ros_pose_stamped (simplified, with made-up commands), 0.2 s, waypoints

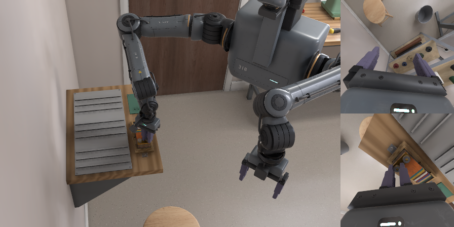R 389 -319 64, 0 0 -100, 11 -99 0, 17. L 584 219 412, 0 0 -100, 0 100 0, 94. Base. Camera 1282 328 1331, -60 -37 -71, -56 83 5
right_pose: {position: {x: 0.3887, y: -0.3193, z: 0.0642}, orientation: {x: -0.998, y: -0.057, z: 0.001, w: 0.000}}
right_gripper: {position: 0.0169}
left_pose: {position: {x: 0.5842, y: 0.2194, z: 0.4123}, orientation: {x: 0.000, y: -1.000, z: 0.000, w: 0.001}}
left_gripper: {position: 0.0940}
base: {forward: 0.0000, left: 0.0000, turn_left: 0.000}

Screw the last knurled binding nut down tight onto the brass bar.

right_pose: {position: {x: 0.3887, y: -0.3193, z: 0.0642}, orientation: {x: -0.980, y: 0.197, z: 0.001, w: 0.000}}
right_gripper: {position: 0.0132}
left_pose: {position: {x: 0.5842, y: 0.2194, z: 0.4124}, orientation: {x: 0.000, y: -1.000, z: 0.000, w: 0.001}}
base: {forward: -0.0002, left: 0.0000, turn_left: 0.000}
